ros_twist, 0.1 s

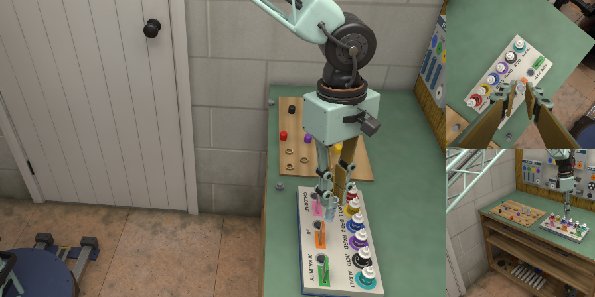R 1052 -37 183, 9 -13 -99, -85 -53 -1, 21. Camera 887 -667 821, -9 76 -64, 99 11 0

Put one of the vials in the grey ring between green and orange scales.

twist: {linear: {x: -0.014, y: -0.137, z: -0.146}, angular: {x: 0.00, y: 0.00, z: 0.00}}
gripper: {position: 0.018}
